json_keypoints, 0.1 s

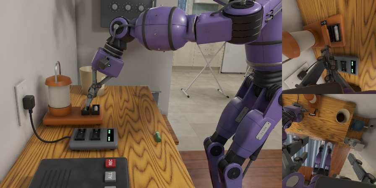R 576 8 477, 0 0 -100, 0 -100 0, 128. L 717 285 105, 42 1 -91, -90 -3 -42, 0. Camera 643 1056 386, -12 -94 -32, -99 11 5
{"right": {"points": [576.1, 7.6, 597.4, 575.8, 81.8, 477.5, 575.8, -66.1, 477.2]}, "left": {"points": [666.0, 283.3, 214.0, 707.9, 284.5, 101.1, 726.0, 285.1, 109.6]}}

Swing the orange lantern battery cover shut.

{"right": {"points": [576.0, 7.7, 597.3, 575.8, 81.9, 477.4, 575.8, -66.1, 477.2]}, "left": {"points": [651.6, 279.7, 201.7, 692.9, 280.5, 88.6, 711.0, 281.1, 96.9]}}
